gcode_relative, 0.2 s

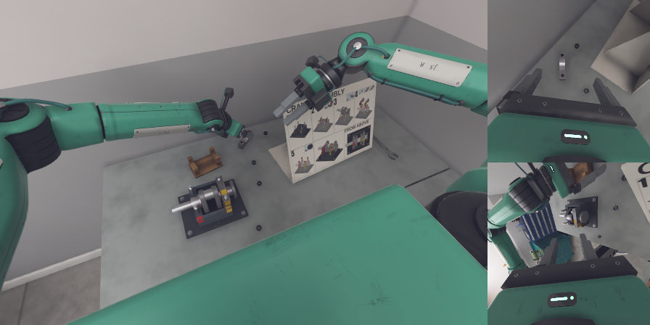R 467 -285 320, 2 75 -66, 0 -66 -75, 44. L 633 -216 148, 34 -56 -76, -87 -50 -2, 106. Base. Head -22 54. Camera 124 -31 683, 54 -22 -81, -37 -93 0

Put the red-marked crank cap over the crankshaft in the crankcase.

T2 G91 G1 X19.3 Y-12.4 Z-40.3 A-2.2 B-0.5 C4.9 S105.8
